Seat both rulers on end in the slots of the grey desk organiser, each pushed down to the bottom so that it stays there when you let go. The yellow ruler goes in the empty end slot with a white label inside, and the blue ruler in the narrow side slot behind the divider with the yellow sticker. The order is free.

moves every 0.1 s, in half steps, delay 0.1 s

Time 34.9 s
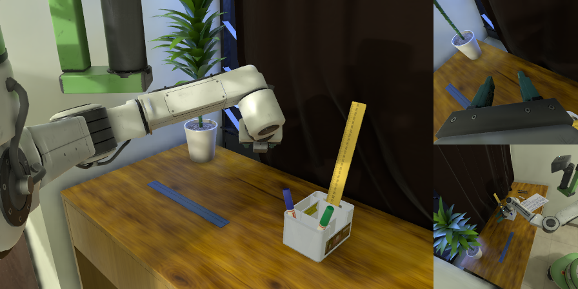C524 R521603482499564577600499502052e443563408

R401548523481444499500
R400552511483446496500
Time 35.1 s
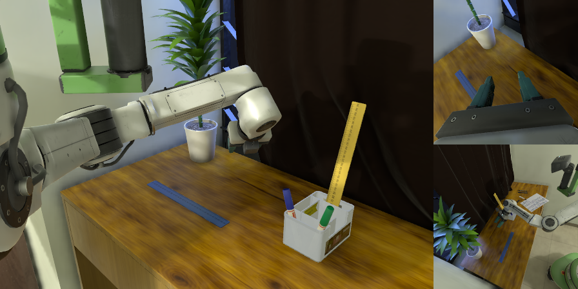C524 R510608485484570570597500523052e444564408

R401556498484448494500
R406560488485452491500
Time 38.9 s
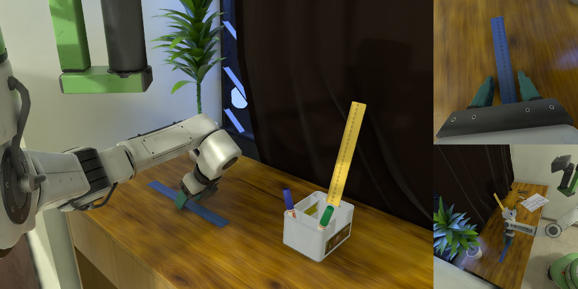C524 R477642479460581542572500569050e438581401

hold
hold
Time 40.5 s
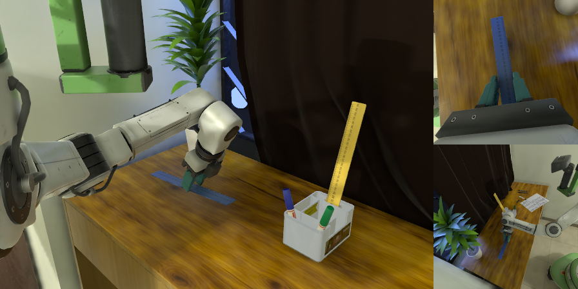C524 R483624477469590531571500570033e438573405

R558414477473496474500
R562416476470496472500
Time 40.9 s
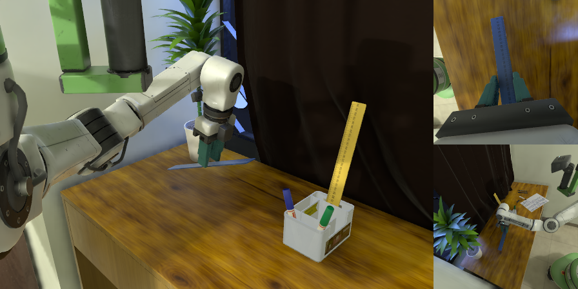C524 R497606472489599511569500572033e445563408

R576426465469496468500
R579428462469496467500
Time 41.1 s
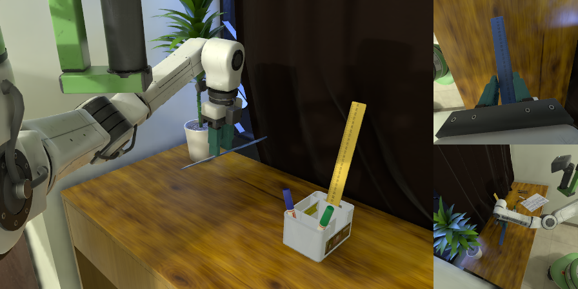C524 R503600469498600502568500573033e448561409

R581432459467496465500
R584436456466496463500
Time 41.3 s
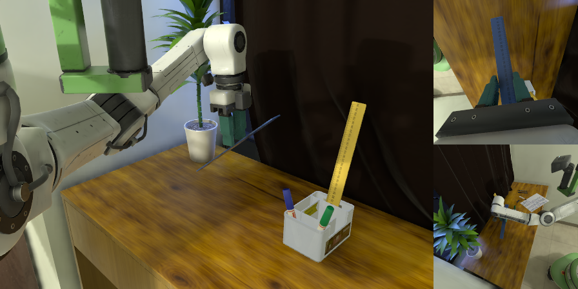C524 R514590464514598487567500574033e456555409

R585442454466496463500
R583448453466496463500
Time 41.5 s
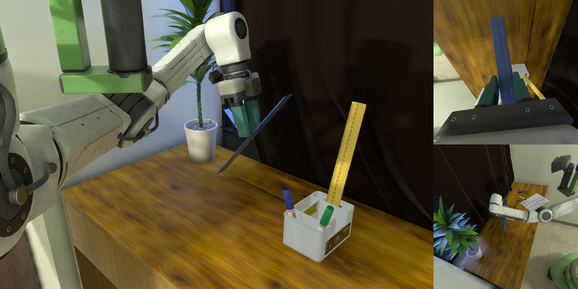C524 R523584459527593476566500575033e461553409

R576458456471496466500
R565470463476498471500
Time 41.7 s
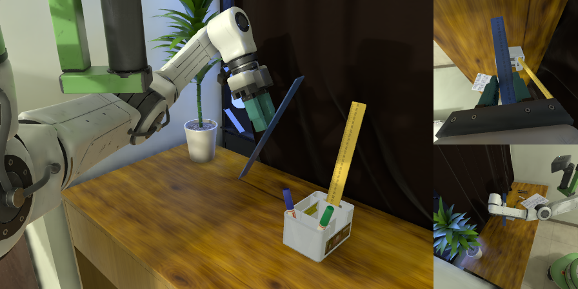C524 R530580456537587468565500576033e463552409

R547482472483498480500
R530488480488498486500
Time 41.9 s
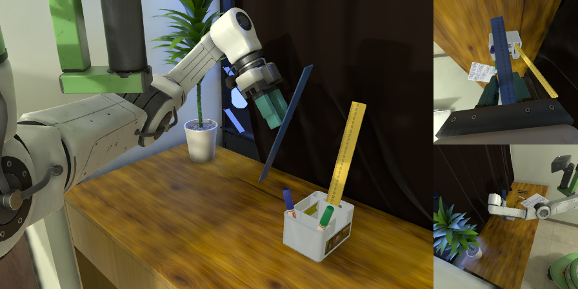C524 R536577452545580461565500576033e466553408

R514494490494498491500
R503498497497500497500
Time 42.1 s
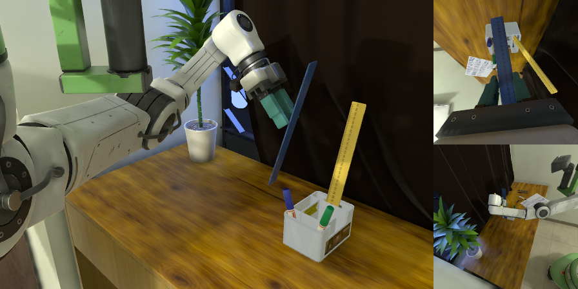C524 R539576450550576459564500577033e468555407

hold
hold
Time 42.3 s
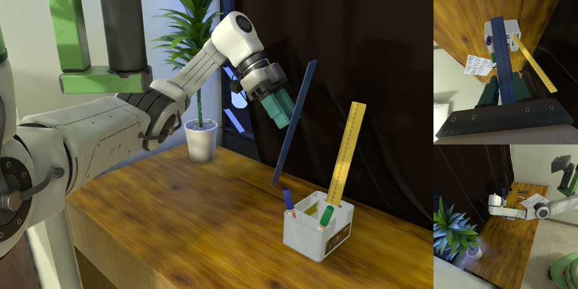C524 R539576450550576458564500577033e468554407

R514496490494500493500
R532492480488498486500
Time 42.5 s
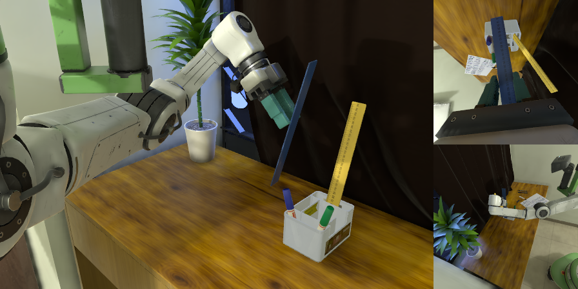C524 R539576450550576458564500577033e468554407

R546494468485498483500
R549498465485498481500e512530489
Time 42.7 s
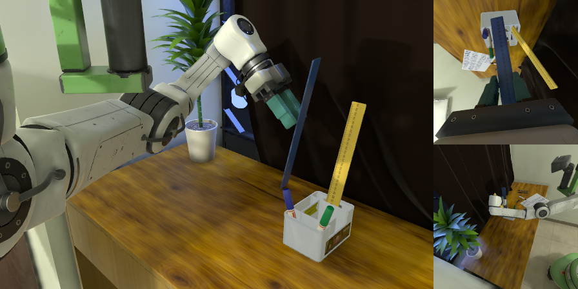C524 R544575447555570455564500577033e469556406

R535514475488500486500
R517532485
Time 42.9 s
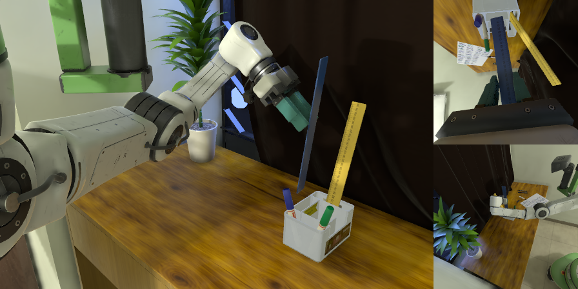C524 R549576443559564451563500577033e471560405

R507540494
R501546498
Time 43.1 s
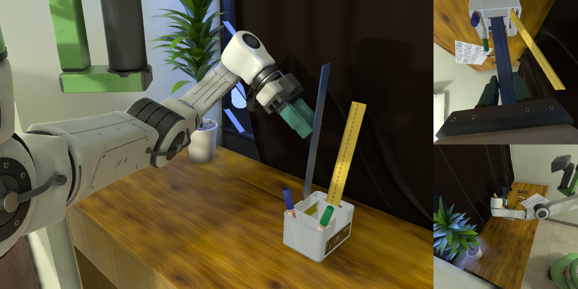C524 R550580443560563450564500577033e471561404

R498554500
R499562502
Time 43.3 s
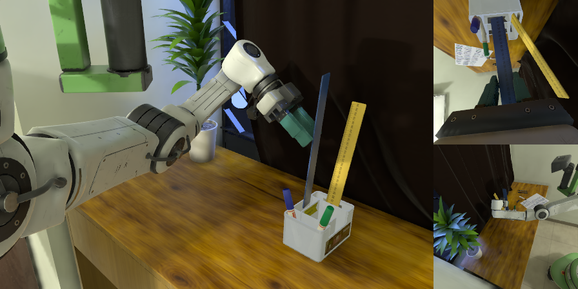C524 R550585443560563450564500577033e471564404

R499560502
R498552500
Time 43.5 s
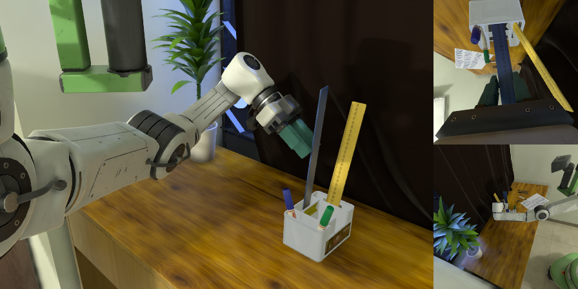C524 R550592443560563450564500577033e471566403

R498540500
R498528500
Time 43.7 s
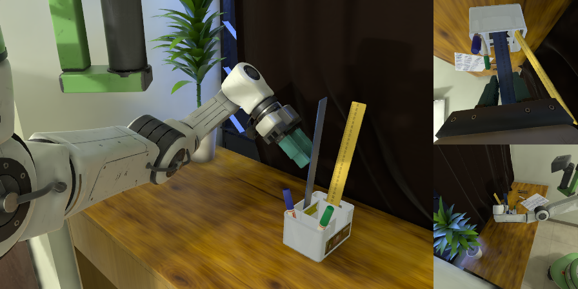C524 R550597443560563450564500577033e471568402

R498514500
hold
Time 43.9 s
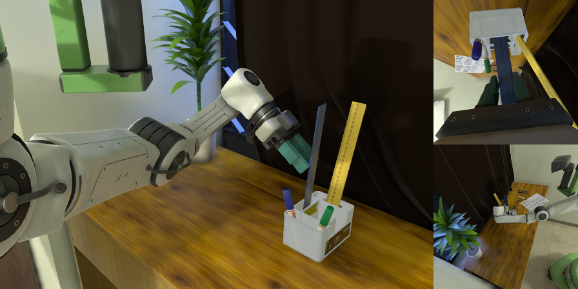C524 R550600443560563450564500577033e471569402

hold
R500498500
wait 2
R500498500
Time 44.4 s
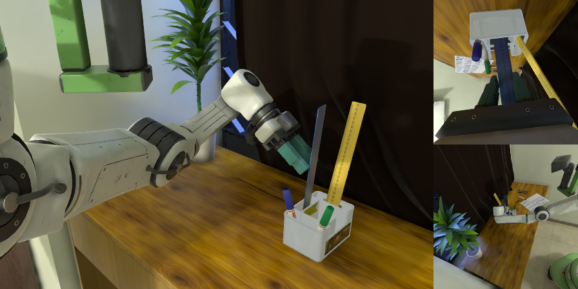C524 R550600443560563451564500577033e471569402

R500496500
hold
hold
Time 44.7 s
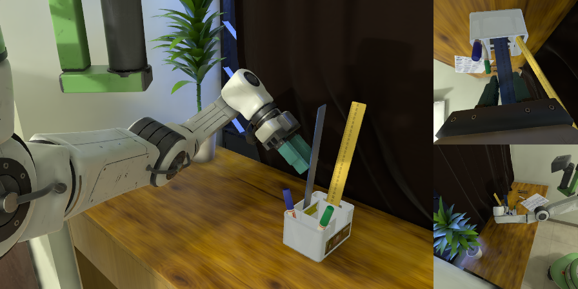C524 R550600443560563451564500577033e471569402

hold
R500502500
R500506500
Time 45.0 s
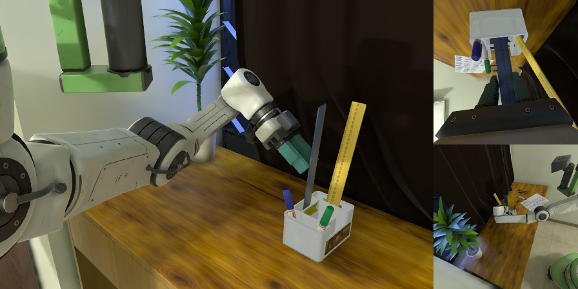C524 R550600443560563451564500577033e472569402

R500510498
R500512498
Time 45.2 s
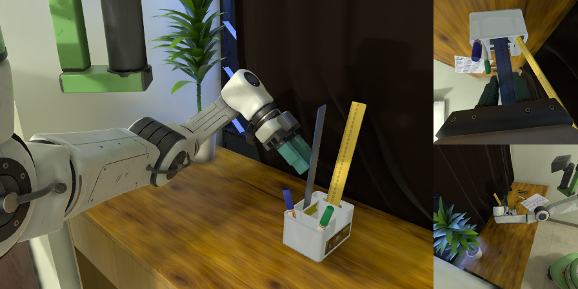C524 R550601443560563451564500577033e472569402

R500512500
R500510500
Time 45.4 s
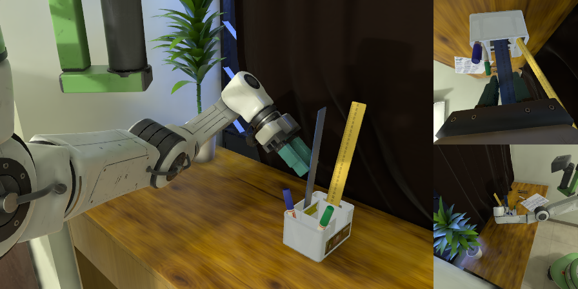C524 R550602443560563450564500577033e472569402

R500500500500500500500
hold
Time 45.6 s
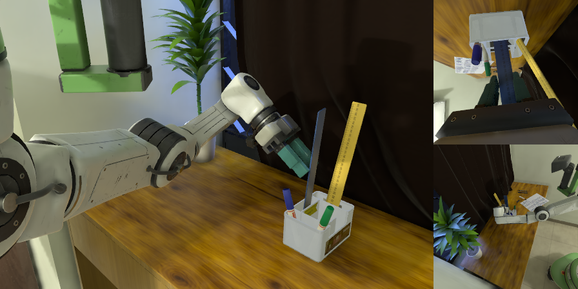C524 R550602443560562450564500577033e472569402

hold
hold
hold
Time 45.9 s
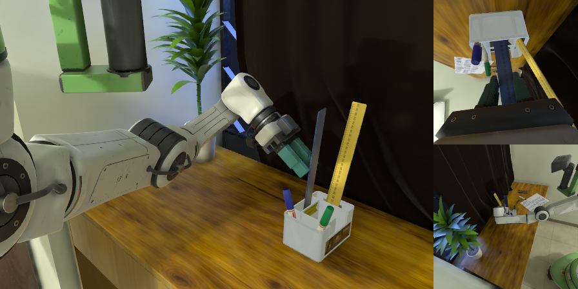C524 R550602443560563450564500577033e472569402

hold
R500500500500500502519
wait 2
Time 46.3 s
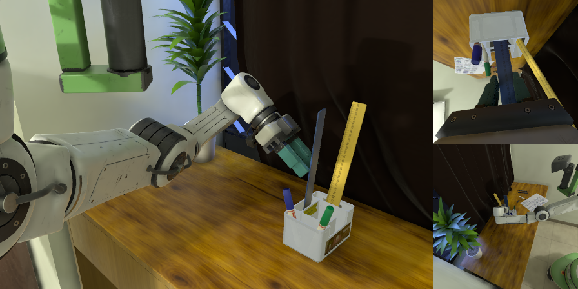C524 R550602443560563450564500577033e472569402

R498500500502498500500
hold
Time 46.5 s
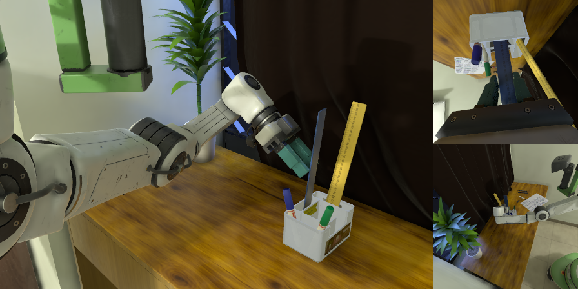C524 R550602443560563451564500577039e472569402

R500498498500500500500
hold
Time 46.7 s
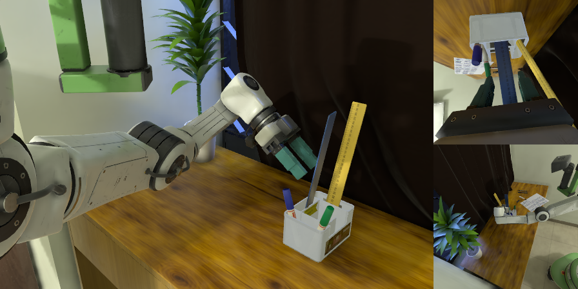C524 R550602443560563451563500578052e471570401

R500498500
hold
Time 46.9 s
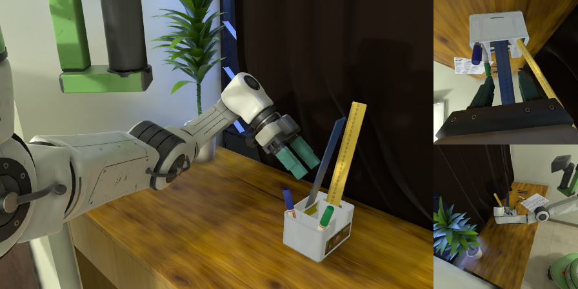C524 R550602443560563451563500577052e471570401

hold
R488498509505500505500
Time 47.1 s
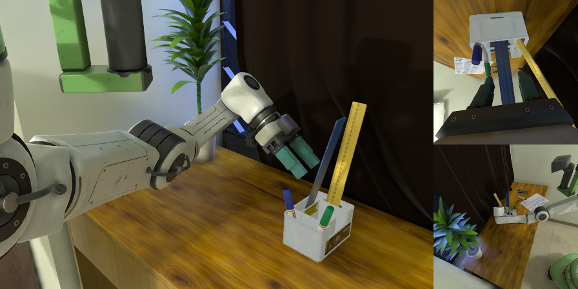C524 R550602443560563451563500577052e471570401

R474496521509500512540
R461492532516500521540
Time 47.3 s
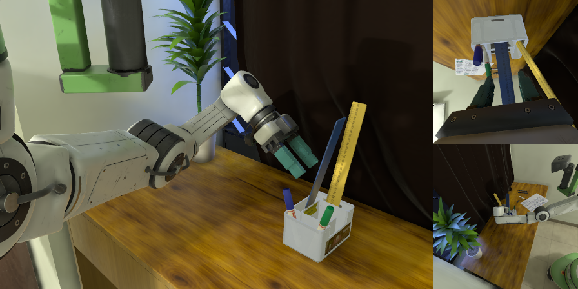C524 R548602444558566453563500577052e471570402

R449488535520500524540
R430478534516500517540
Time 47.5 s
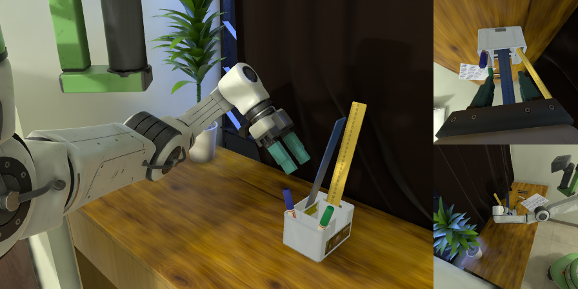C524 R544601448552573457563500577052e470567403

R416474525506500509540
R418474518501500504534
